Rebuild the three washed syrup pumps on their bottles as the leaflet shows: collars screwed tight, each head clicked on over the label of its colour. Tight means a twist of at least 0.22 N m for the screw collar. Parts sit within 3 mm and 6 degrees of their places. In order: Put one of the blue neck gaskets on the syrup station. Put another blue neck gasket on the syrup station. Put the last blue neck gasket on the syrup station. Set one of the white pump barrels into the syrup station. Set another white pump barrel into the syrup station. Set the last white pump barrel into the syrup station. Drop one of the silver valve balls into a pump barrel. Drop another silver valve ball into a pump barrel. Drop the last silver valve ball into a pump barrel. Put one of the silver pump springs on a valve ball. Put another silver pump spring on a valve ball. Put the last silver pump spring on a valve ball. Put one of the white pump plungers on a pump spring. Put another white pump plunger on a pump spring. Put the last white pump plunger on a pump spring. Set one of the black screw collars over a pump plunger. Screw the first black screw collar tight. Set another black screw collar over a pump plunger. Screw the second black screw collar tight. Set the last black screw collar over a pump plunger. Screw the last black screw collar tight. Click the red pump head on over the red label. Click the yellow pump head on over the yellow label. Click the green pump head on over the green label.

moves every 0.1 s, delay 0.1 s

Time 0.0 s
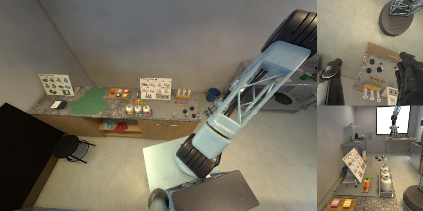C555 R635709380500600501403500474152t500408676i530590678m500590678r470590678e606536337

hold
R500499500t500503500i500497500m500497500r500497500
R500498500t500507500i500493500m500493500r500493500
Rt500510500i500490500m500490500r500490500
Rt500510499i500490499m500490499r500490499
Rt500509499i500490499m500490499r500490499
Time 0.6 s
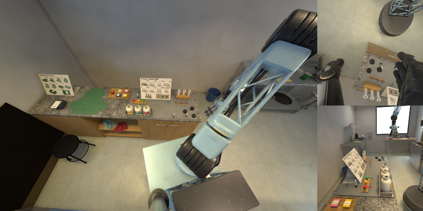C555 R635708380500600501403500474145t500414677i530583679m500583679r470583679e606536337

Rt500508500i500490500m500490500r500490500
Rt500507500i500489500m500489500r500489500
Rt500507500i500489500m500489500r500489500
Rt500507500i500488500m500488500r500488500 B502500506
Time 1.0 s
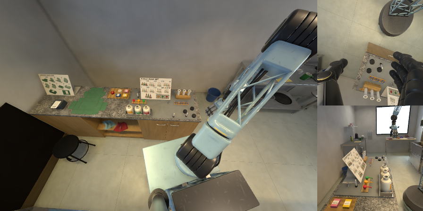C555 R635708380500600501403500474123t500424676i530570678m500570678r470570678e606536337

Rt500507499i500489500m500489500r500489500 B506500518
R498500501t500508499i500488500m500488500r500488500 B511500535
Rt500509499i500488500m500488500r500488500 B515501549
R498500502t500510500i500488500m500488500r500488500 B518501560
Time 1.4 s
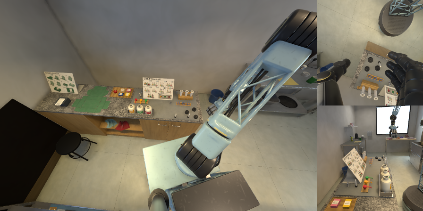C555 R635708380500600501403500474101t500432676i530556678m500556678r470556678e605536337

Rt500510500i500488500m500488500r500489500 B520501564
R499499500t500511500i500489500m500489500r500489500 B520501565
Rt500511500i500495500m500495500r500495500 B519501560
Rt500510500i500495500m500495500r500495500 B516501550
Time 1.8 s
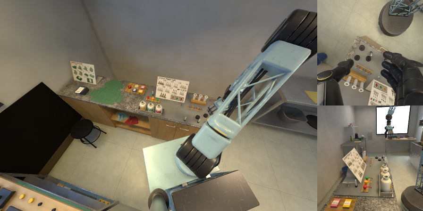C555 R635708380500600501403500474076t500443676i530542678m500542678r470543678e605536336

R501500499t500511500i500496500m500496500r500496500 B511501536
R502500498t500511500 B506500520
Rt500503500r500498500 B504500502
R502500498t500510499i500493499m500493499r500493499 B506500486
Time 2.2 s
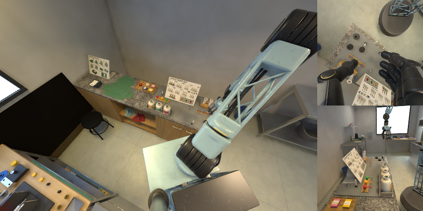C555 R635708380500600500403500474059t500455676i530537678m500537678r470538678e605536337

Rt500502500i500499500m500499500r500499500 B512500472
Rt500501500 B519500459
R500500501t500501500i500503500m500503500 B524499448
R501500500i500502500m500502500 B528499438
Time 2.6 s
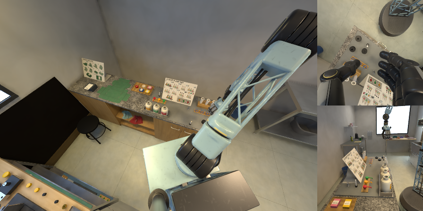C555 R635708380500600501403500474052t500460676i530535678m500535678r470535678e606536337

Rt500502500 B530498432
B532498428
B533498428
R500500500 B533498430
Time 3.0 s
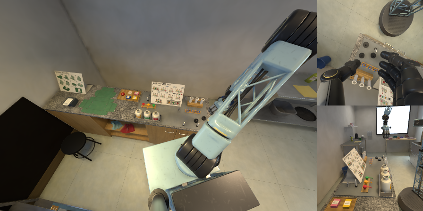C555 R636708379500600501403500474052t500461676i530536678m500536678r470536678e606536336

B530498435
B526498443
B521499454
R499499499 B516499466
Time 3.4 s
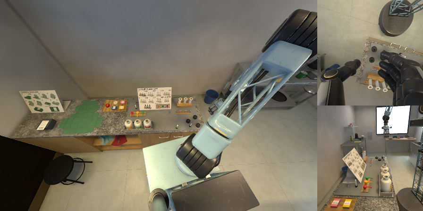C555 R636708379500600501403500474052t500461676i530536678m500536678r470536678e606536336

R498499500 B510500479
hold
R499500500
hold
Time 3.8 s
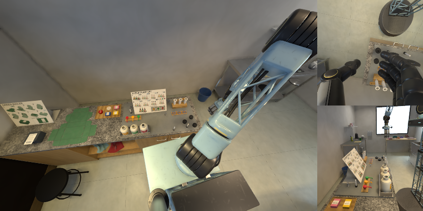C555 R635708379500600501403500474052t500461676i530536678m500536678r470536678e606536336

hold
hold
R500501500
R500505499e500505500
